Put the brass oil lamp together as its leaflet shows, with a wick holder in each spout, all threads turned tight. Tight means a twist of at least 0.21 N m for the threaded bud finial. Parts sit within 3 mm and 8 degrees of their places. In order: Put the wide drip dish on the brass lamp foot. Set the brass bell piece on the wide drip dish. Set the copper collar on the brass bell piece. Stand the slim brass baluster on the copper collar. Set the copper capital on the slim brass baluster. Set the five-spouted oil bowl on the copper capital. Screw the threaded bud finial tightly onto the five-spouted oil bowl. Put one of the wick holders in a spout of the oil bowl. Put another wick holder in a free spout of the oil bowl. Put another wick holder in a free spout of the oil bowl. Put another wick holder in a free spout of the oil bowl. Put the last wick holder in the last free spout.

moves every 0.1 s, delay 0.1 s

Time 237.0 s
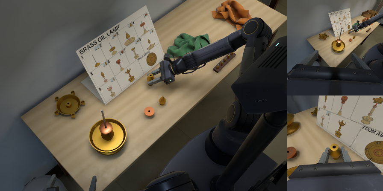C555 R500790471417556495494500600037e604703464 L442716326503554584600500496110e509650294

hold
hold
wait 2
R500490498
R498481495500499500500
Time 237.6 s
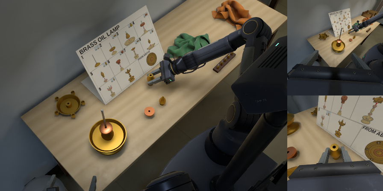C555 R500790472417556495494500600037e603702464 L442716326503554584600500496110e509650294

R491473486500496500500
R484468477500494500500
R479464468500492501500
R477463464500492501500
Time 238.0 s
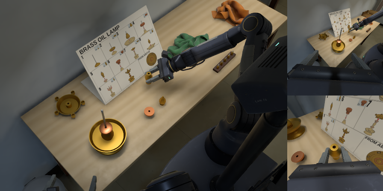C555 R496780466418556491489500599037e599692460 L442716326503554584600500497110e509650294

R477463462500492500500
R478464463500492500500
R477464461500492501500
R477464462500492501500
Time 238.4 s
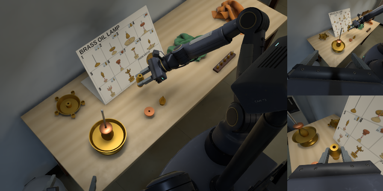C555 R486765451419556481477500597037e590679453 L442716326503554584600500497110e509650294

R478464463500492500500
R478463462500492500500
R479464461500492501500
R479465461500492501500
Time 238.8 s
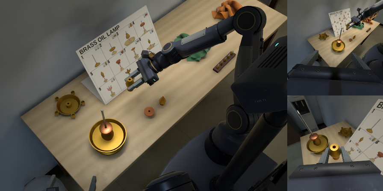C555 R476750434422556471466500594037e582668443 L442716326503554584600500497110e509650294

R478465461500492500500
R479465462500492500500
R480465460500492501500
R480466460500492501500
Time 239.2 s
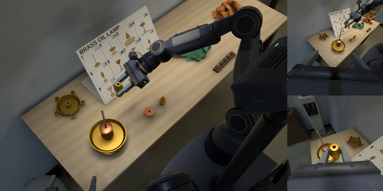C555 R466735417427556462454500589037e576662433 L442716326503554584600500497110e509650294

R480467459500490501500
R481470459500489501500
R485481465500489500500
R489492473500490500500
